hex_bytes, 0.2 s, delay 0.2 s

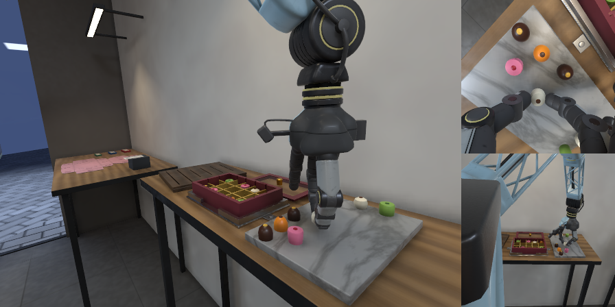R 145 176 373, 1 100 3, 15 -4 99, 19, tips 0 -22 176, 30 112 167, 0 20 178, -30 111 168. Camera 232, -1 18 98, 100 6 0

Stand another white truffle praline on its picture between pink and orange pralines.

9D19597DC80F819690F90800800800800800800800800800800800800
